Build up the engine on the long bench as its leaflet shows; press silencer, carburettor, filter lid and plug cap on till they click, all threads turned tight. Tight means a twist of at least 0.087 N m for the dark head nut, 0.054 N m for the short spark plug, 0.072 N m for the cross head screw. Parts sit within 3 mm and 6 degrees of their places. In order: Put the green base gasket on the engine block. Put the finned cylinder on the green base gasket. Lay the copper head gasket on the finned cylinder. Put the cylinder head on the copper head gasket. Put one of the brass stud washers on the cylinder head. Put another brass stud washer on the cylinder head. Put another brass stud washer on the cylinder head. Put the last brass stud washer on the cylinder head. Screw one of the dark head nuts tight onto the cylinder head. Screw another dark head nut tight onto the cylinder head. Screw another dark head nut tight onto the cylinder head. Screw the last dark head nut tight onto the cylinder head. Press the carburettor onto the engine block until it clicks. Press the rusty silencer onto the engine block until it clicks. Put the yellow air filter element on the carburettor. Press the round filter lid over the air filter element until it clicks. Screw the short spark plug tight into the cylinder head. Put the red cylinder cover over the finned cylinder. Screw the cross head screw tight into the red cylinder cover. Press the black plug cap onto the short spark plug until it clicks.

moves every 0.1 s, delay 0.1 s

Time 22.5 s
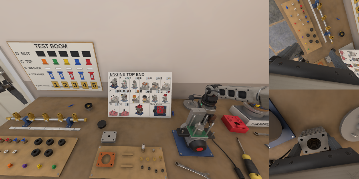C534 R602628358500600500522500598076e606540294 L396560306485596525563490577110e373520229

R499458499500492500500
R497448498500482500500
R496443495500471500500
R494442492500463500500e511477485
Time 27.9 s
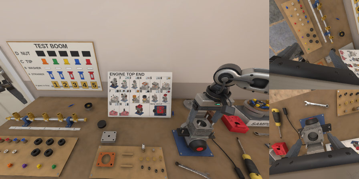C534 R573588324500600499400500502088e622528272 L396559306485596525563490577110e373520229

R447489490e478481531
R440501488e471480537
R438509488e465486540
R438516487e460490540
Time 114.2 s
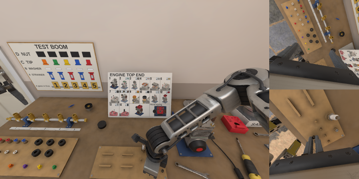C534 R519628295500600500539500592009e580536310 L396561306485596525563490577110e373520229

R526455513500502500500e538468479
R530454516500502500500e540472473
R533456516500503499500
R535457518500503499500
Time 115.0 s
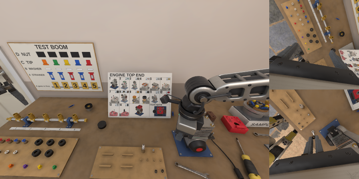C534 R545592309499600500546500589009e612519285 L396561306485596525563490577110e373520229

R547476525500503499500
R550484526500503499500
R550491527500503499500
R548500525500502499500e507507487
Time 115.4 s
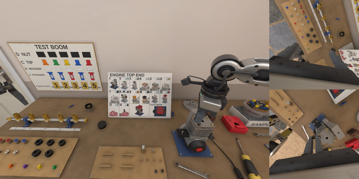C534 R565581319499600500550500587009e621523272 L396561306485596525563490577110e373520229

R543508522
R529512516500501499500
R516512509
R506508504
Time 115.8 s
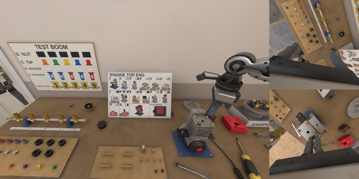C534 R582583328499600500552501586009e623526268 L396561306485596525563490577110e373520229

hold
hold
hold
R500503500
R500506500
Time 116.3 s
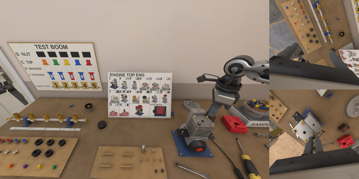C534 R584585329500600500552500585009e623526268 L396561306485596525563490577110e373520229

R500508499
R500508499
R500507500
R500505500
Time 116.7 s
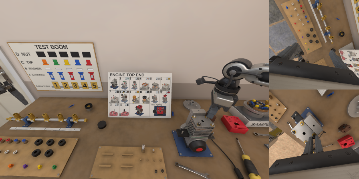C534 R584588328500600500552500585009e623527268 L396561306485596525563490577110e373520229

R500503500
hold
hold
R499500499500522500500
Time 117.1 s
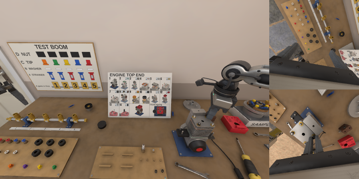C534 R584589329500600500552500585009e623527269 L396561306485596525563490577110e373520229

R498500498500544500500
R497500498500552500500
R497500499500553500500
R497500499500553501500
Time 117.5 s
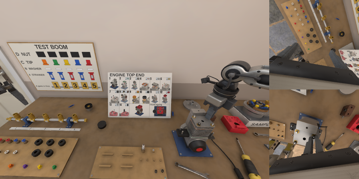C534 R583589328500600500592500540009e623528269 L396561306485596525563490577110e373520229

R497500500501553501500
R497500500500553500500
R498500501500549500500
R499500501500531500500
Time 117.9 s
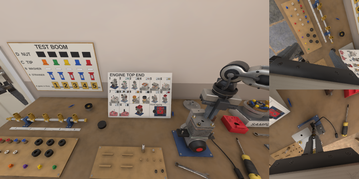C534 R582589328500600500593500463009e623528269 L396561306485596525563490577110e373520229

R500500500500508500510
R501500500500480500506e500497499
R502500499500459500500
R502499500500449500500
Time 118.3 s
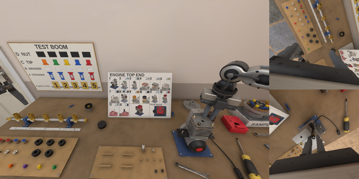C534 R582589328500600500594500466015e623528269 L396561306485596525563490577110e373520229

R503500500500447500500
R503500500500448500500
R503500501500448500500e500498499
R502500502500447500500
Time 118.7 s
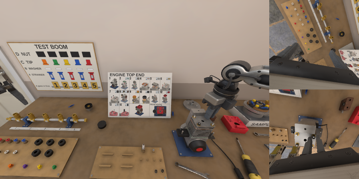C534 R583589328500600500591500542015e623528268 L396560306485596525563490577110e373520229

R502500502500451500500
R501500501500470500500
R500500500500493500485
R499500499500520500500
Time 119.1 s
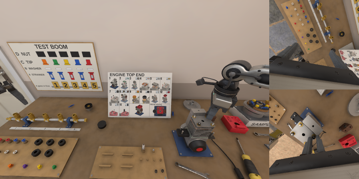C534 R584589329500600500554500584013e623528268 L396560306485596525563490577110e373520229

R499500498500541500500
R498500498500551500500
R498500498500553500500e499497501
R497500499500552500500
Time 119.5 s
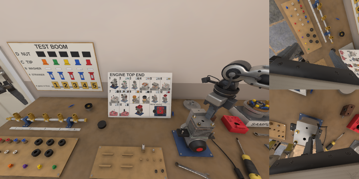C534 R583589328500600500592500538010e624528268 L396560306485596525563490577110e373520229

R497500499500552500500
R497500500500552500500
R498500500500549500500
R498500500500531501500
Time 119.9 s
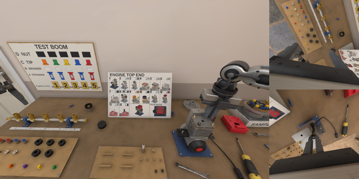C534 R582589328500600500593500463010e623528269 L396561306485596525563490577110e373520229

R500500500500508500510
R501500499500480500505
R502500499500458500500e501497497
R502500500500448500500
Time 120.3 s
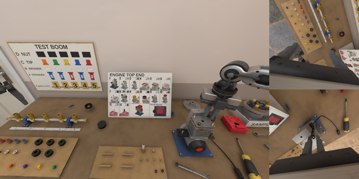C534 R582589328500600500594500466015e623528269 L396561306485596525563490577110e373520229

R502500501500447500500
R503500500500447500500
R503500501500447500500
R503500501500447500500
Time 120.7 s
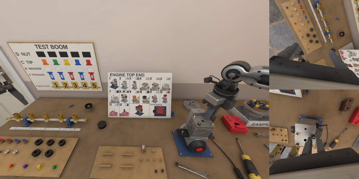C534 R583589328500600500590500543015e623528268 L396561306485596525563490577110e373520229

R502500502500451500500
R501500501500469500500
R500500500500492500485
R499500499500520500500e500496499
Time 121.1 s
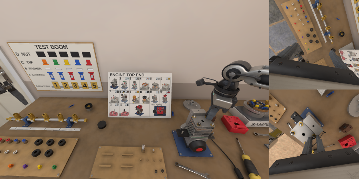C534 R584589328500600500553500585015e624529268 L396561306485596525563490577110e373520229

R498500498500542500500
R497500498500551500500
R497500499500553500500
R497500499500553500500
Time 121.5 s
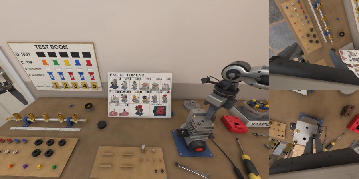C534 R583589328500600500592500540009e623528268 L396561306485596525563490577110e373520229

R497500500500553500500
R497500500500553500500e499495501
R498500501500550500500
R499500501500531500500
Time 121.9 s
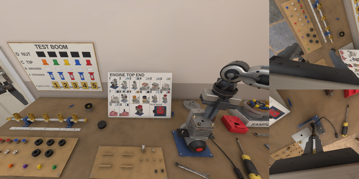C534 R582589328500600500593500463009e623527269 L396561306485596525563490577110e373520229

R500500500500511500500
R500500500
hold
R500500500500496500510
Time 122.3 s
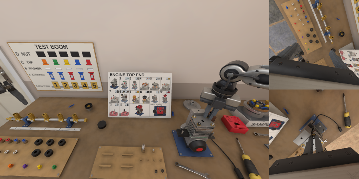C534 R582589328500600500584500446009e623527269 L396560306485596525563490577110e373520229

R501500500500478500506
R502499499500458500500
R503499499500449500500
R503500500500447500500
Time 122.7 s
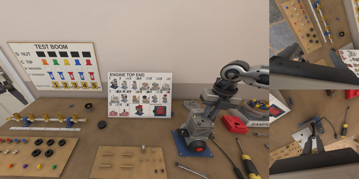C534 R582589328500600500599500486015e623527269 L396560306485596525563490577110e373520229

R503501501500446500500
R503500501500446500500e500498499
R502500501500447500500
R502500502500451500500
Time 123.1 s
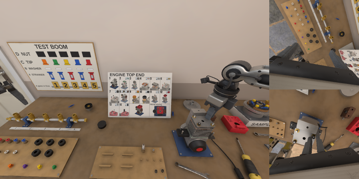C534 R583589328500600500579500561015e623528268 L396560306485596525563490577110e373520229

R502500501500469499500
R500500501500492500485
R498500499500520500500
R498500498500542500500
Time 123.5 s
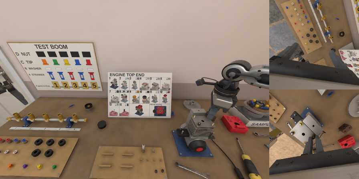C534 R584589329500600500556500583011e623528269 L396560306485596525563490577110e373520229

R497500498500552501500
R497500499500554501500e499497501
R497500500500553500500
R497500500500553500500
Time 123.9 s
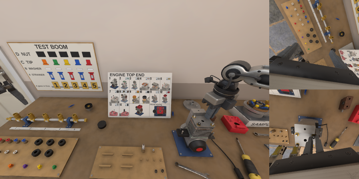C534 R583589328500600500598500521010e623528268 L396560306485596525563490577110e373520229

R497500501500554500500
R498500501500550500500
R499500501500531500500
R500500501500508500510
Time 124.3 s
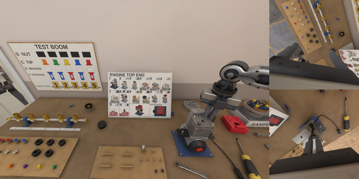C534 R582589328500600500587500450010e623528269 L396561306485596525563490577110e373520229

R501500500500480500505
R502500499500458500500e501497497
R503500499500448500500
R503500500501447500500
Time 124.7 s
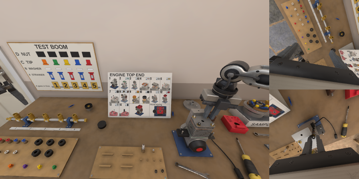C534 R582589328500600500599500485015e623527269 L396561306485596525563490577110e373520229

R503501500500447500500
R502500501500447500500
R502500502500447500500
R502500502500451500500
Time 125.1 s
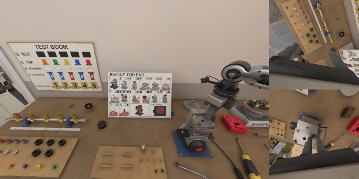C534 R583589328500600500580500560015e623528268 L396561306485596525563490577110e373520229

R501500501500469500500
R500500500500492500485
R499500499500520500500e500496499
R499500498500542500500
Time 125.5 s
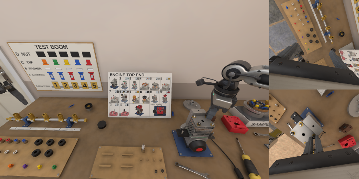C534 R584589328500600500557500582009e623529268 L396561306485596525563490577110e373520229

R498500498500552500500
R498500498500553500500
R497500499500553500500
R497500499500553500500
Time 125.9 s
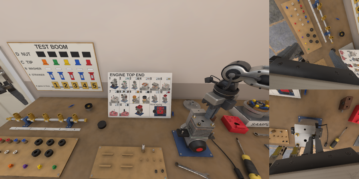C534 R583589328500600500598500521009e624528268 L396561306485596525563490577110e373520229

R497500500500553500500e498496503
R498500500500549501500
R498500500500531501500
R500500500499508500510
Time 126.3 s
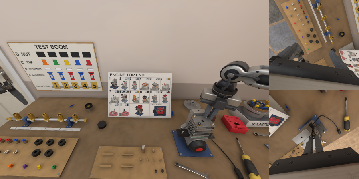C534 R582589328500600500587500450009e623527269 L396561306485596525563490577110e373520229

R501500499499480500506
R502500499500458500500
R503500500501449500500
R503500500500447500500
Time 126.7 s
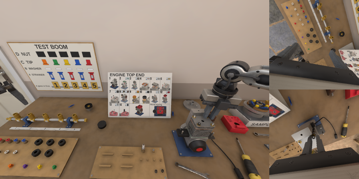C534 R582589328500600500599500485015e623528269 L396561306485596525563490577110e373520229

R502500500500447500500e500498499
R502500501500447500500
R502499502500447500500
R503500502500450500500
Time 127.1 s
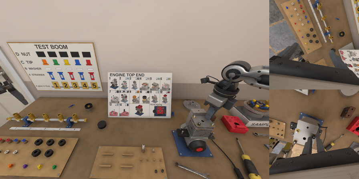C534 R583589328500600500580500560015e624528268 L396561306485596525563490577110e373520229

R502500502500469500500
R500500500500493500485
R499500499500520500500
R498500499501542500500
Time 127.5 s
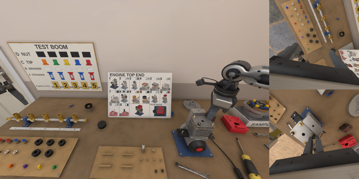C534 R584589328500600500557500582010e623528268 L396561306485596525563490577110e373520229

R497500499500551500500e499497501
R497500499500553500500
R497500500500553500500
R497500500500553500500
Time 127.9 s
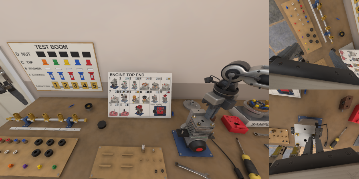C534 R583589328500600500598500521010e623528269 L396561306485596525563490577110e373520229

R497500501500553500500
R498500501500550500500e499495501
R499500501501531500500
R500500501500511500500
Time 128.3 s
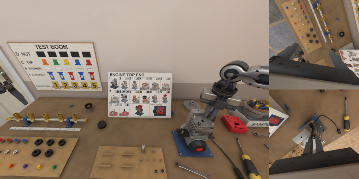C534 R582589328500600500586500450010e623527269 L396560306485596525563490577110e373520229

hold
hold
R502500500501478500510
R503500499501455500505
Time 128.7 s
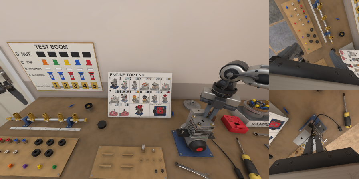C534 R582589328500600500586500450012e623527269 L396560306485596525563490577110e373520229

R503500499500447499500
R502500500500447499500
R502500500500447500500
R503500501500446500500
